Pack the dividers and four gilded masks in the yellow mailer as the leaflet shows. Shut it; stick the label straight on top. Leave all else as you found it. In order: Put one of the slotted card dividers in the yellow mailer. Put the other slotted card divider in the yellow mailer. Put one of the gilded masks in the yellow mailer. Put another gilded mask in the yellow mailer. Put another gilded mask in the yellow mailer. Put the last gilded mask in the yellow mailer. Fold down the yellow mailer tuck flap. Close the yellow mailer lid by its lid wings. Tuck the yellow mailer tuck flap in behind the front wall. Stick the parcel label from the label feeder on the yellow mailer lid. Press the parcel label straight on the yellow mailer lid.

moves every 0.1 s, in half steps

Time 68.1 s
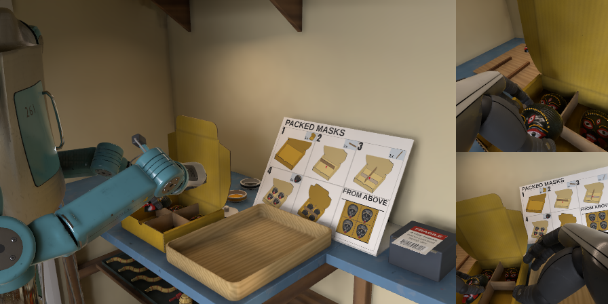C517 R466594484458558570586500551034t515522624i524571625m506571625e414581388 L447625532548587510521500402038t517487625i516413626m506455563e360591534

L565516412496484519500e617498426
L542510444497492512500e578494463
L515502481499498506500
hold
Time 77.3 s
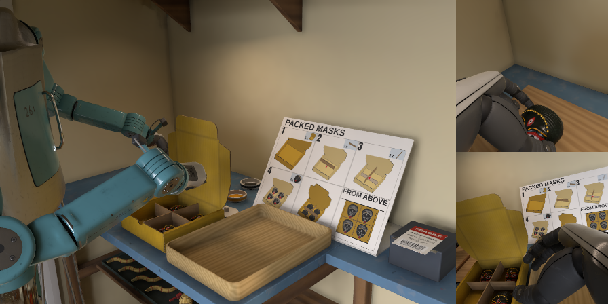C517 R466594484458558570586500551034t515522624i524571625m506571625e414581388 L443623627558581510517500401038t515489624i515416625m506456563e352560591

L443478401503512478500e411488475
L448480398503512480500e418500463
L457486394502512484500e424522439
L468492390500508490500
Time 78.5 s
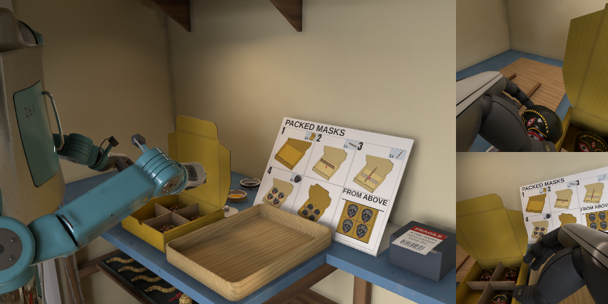C517 R466594484458558570586500551034t515522624i524571625m506571625e414581388 L429620558563577505507500400038t515489624i515416625m506456563e332578555

L541526421495478530500e595566409
L543528430493476529500e606554414
L542526434493476529500e603538417
L529516455496484519500
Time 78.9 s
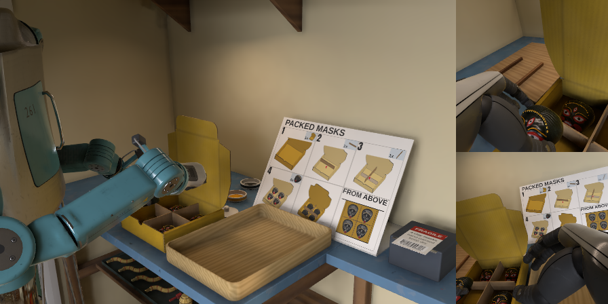C517 R466594484458558570586500551034t515522624i524571625m506571625e414581388 L437626543545589511524500403038t515489624i515416625m506456563e353590536

L512504482
L500500498500500502500
L498500502
hold
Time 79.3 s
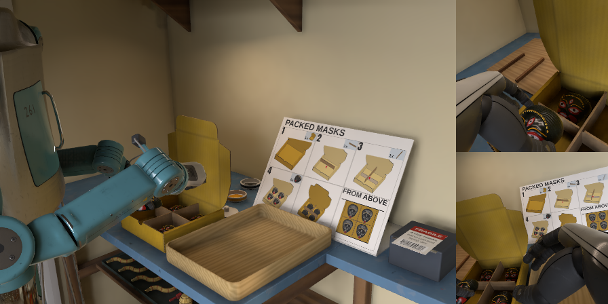C517 R466594484458558570586500551034t515522624i524571625m506571625e414581388 L438627541541591511527500404038t515489624i515416625m506456563e357590533

L498512500
L498536498
L499556496
L498562498
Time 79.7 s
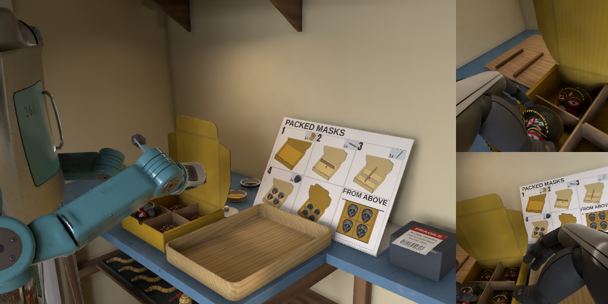C517 R466594484458558570586500551034t515522624i524571625m506571625e414581388 L438634540541591512527500404038t515489624i515416625m506456563e356590532

L498554500
L500538500
L500522500
hold
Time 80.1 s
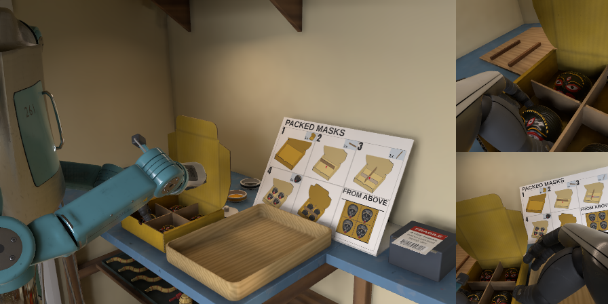C517 R466594484458558570586500551034t515522624i524571625m506571625e414581388 L438642540541591512526500404038t515489624i515416625m506456563e356590532

L498502500
hold
hold
R507490495499504494500 L500502500t501486499i501514499
R514480491496508489500 Lt500499500i500501500
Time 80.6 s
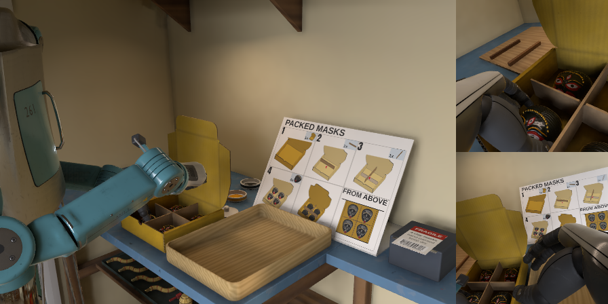C517 R467594483460559571587499550034t515522624i524571625m506571625e414581388 L438643540541591511526500404038t516489624i515416625m506456563e357590532

R519476490497512487500 Lt500501500i500499500
R519476490495512487500 L500496502t500501500i500499500
R517478488495512485500 L500478502t500502500i500498500e498500508
R517476488495510485500 L500456502t500502500i500498500e498500510
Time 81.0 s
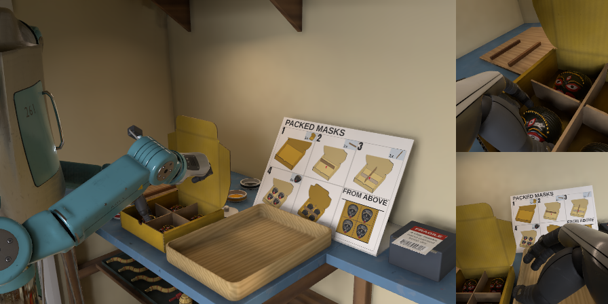C517 R471589481472564571590491543034t515522624i524571625m506571625e414581386 L438641540541591511527500404042t516492624i515414625m506456563e356590532

R519476490495510487500 L500434500t500504500i500497500m500500502e497500505
R519476490495510487500 L502422500500502498500t500502500i500499500m500501506e497500505
R519478490497512485500 L508426500498514491500m500502507
R517478489497512485500 L515436499497526487500m500501507
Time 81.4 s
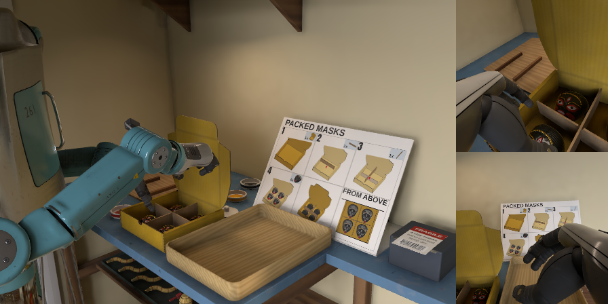C517 R476584479485569571592483536034t515522624i524571625m506571625e413581386 L439626540544590509523499403045t516494624i515412625m506457568e355590535

R516478491495510487500 L519450498496532483500m500500505
R519476490495510487500 L523460499496532483500
R519478490495512487500 L523466499496532483500m500499502
R517478489495512487500 L520464501496534481500e482484561
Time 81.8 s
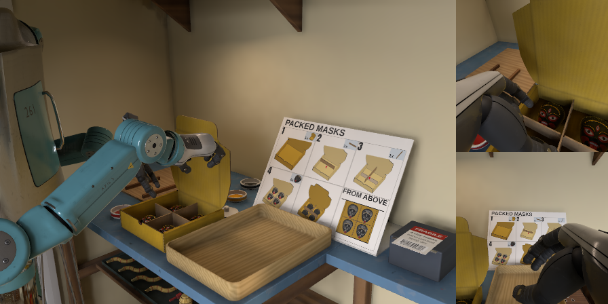C517 R480579477497572569592475529034t515522624i524571625m506571625e413581387 L443617539554584495499495400045t516494624i515412625m506457573e351588544

R516478491495510485500 L520464501496534481500e482480568
R518476492495510485500 L520464501496534481500
R519478490495512487500 L523464499494534480500
R519478488495512487500 L523464499494534482500
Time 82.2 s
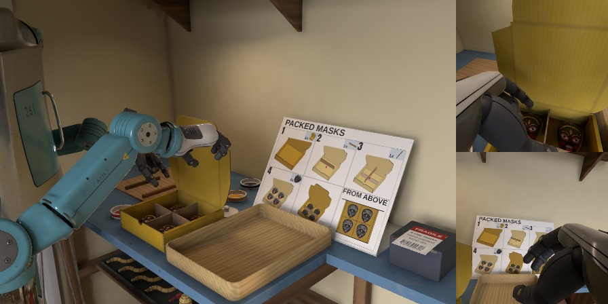C517 R484575474510574566591466523034t515522624i524571625m506571625e413582389 L448609539562575478474494404045t516494624i515412625m506456574e347584557

R519478490495512485500 L522466501496532483500
R518478492495510485500 L522466501496532481500
R518478492497510487500 L522464501494534480500e502458572
R519478490497512487500 L522464501494534480500e506454573
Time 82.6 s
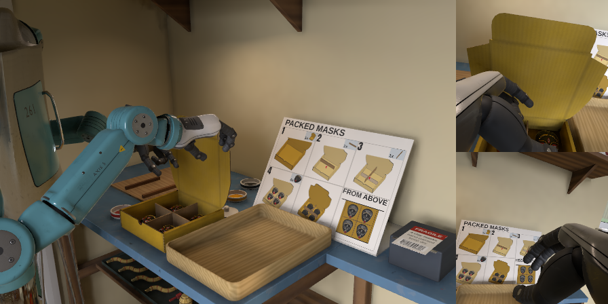C517 R489570472523574563589458517034t515522624i524571625m506571625e414582391 L453601538564566461451496413045t516494624i515412625m506456574e347577571

R519478490495512485500 L524464501496534483500
R516480491495510487500 L522468501496530483500
R510486494498506491500 L515478499496520489500
hold
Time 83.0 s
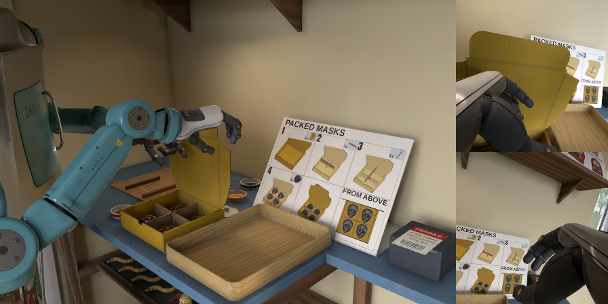C517 R492566470534573559586450512034t515522624i524571625m506571625e414583393 L457595538561557446434500425045t516494624i515412625m506456574e349569582

hold
R500500500
hold
B500500503
B499498512
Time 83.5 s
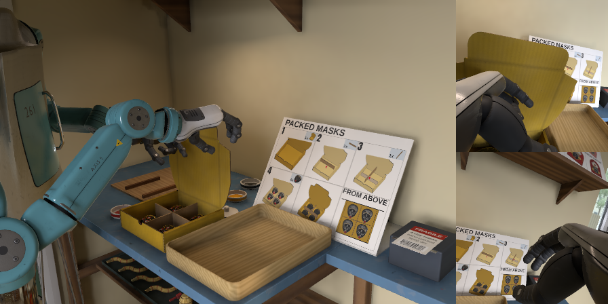C517 R492566471534573559586450512034t515522624i524571625m506571625e414583393 L457594538561557445434500425045t516494624i515412625m506456574e348569582

B499496525
B499495539
B498494551
B497492560
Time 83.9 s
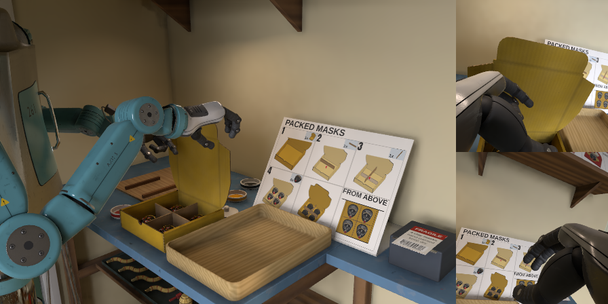C517 R491566482527573563584450522034t515522624i524571625m506571625e422583397 L449594545567557453442500418045t516494624i515412625m506456574e336569577

B497491566
B498490571
B498490574
B498490574
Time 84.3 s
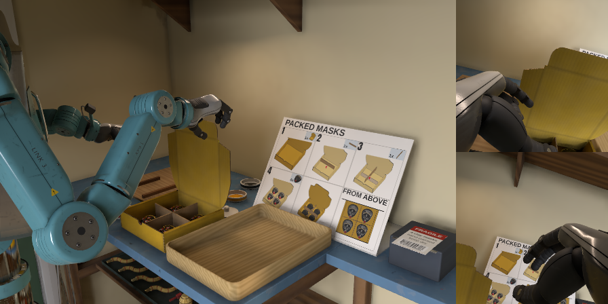C517 R486566504513573567577450539034t515522624i524571625m506571625e436583406 L431594557575557468461500408045t516494624i515412625m506456574e314568564

B497491570
B497491565
B498492557
B499494547
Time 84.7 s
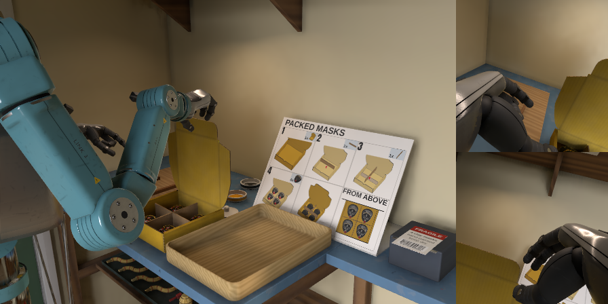C517 R476566523500573568568450554034t515522624i524571625m506571625e447583417 L412594564580557484480500402045t516494624i515412625m506456574e296568548

B499496536
B499497523
B499499510
hold
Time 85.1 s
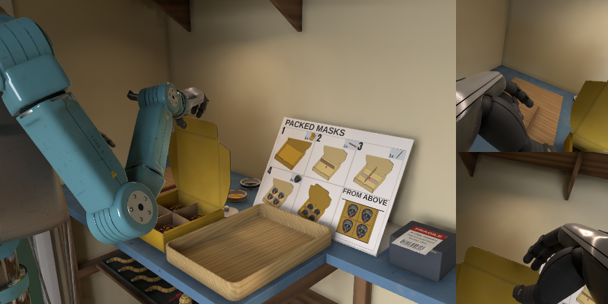C517 R471566530494573568563450559034t515522624i524571625m506571625e451583422 L404594565581557490488500401045t516494624i515412625m506456574e290569540

hold
hold
L500500500
hold
hold
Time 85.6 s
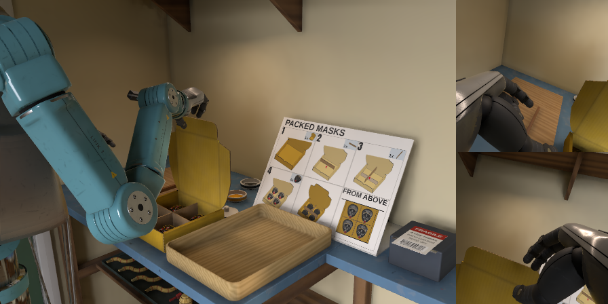C517 R471566530494573568564450559034t515522624i524571625m506571625e451583422 L404594566581557490488500401045t516494624i515412625m506456574e290569541

hold
Lt499501500i501498500m500500503
Lt499506501i503492501m499498520
Lt500513500i506489501m498478541
Lt500515499i506485499m499453546
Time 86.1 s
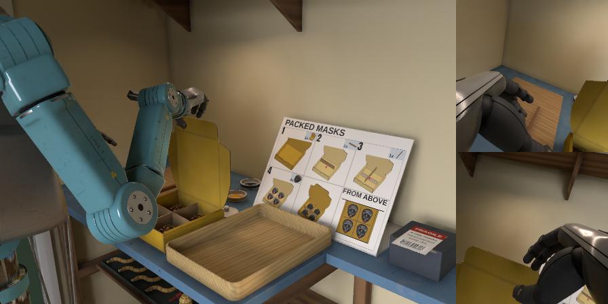C517 R471566530494573568564450559034t515522624i524571625m506571625e451583422 L404594566581557490488500401064t515504625i520402626m505447606e290569541

Lt500511498i505490498m501441530
Lm502465510
Lm502479500
hold
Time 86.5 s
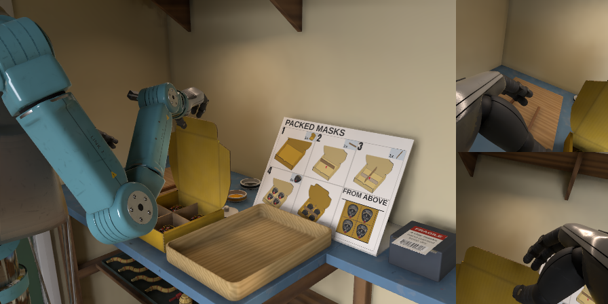C517 R471566530494573568564450559034t515522624i524571625m506571625e451583422 L404594566581557490488500401096t515512623i523394624m506398626e290569541

R501500504t500502500i500499500m500498500 L503500503500502500500t500499501i501502501m500502500
R518494531495500505500t500503500i499500500m500499500 L528502519499512494500t500493501i501508501m500512500
R537490562490500510500t501512498i499496500m500495499 L556506542496524489500t500488501i500511501
R542504569489500512500t500503500i500497500m500497500 L571506555495532487500t500486501i500512500m500511500
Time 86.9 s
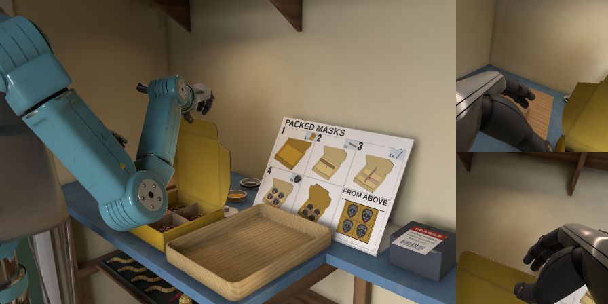C517 R476565538491576565566456561025t515529623i523569625m506568625e454581430 L412595571582553480477499403084t515504624i524404626m507407625e293568546

R533526555492502508500t501506499i500497500m500497499 L574504560495532485500i500511500m500512500
R522544530495502503500t500497501i500500501m500500501 L573504556495532485500i500511500m500512500
R513552513t500503500i500499500m500498500 L570502553495532485500t500497498i500511500m500512500
R509538506500500500500t499496501m500501501 L546500541496520489500t500492500i500511500m500512500
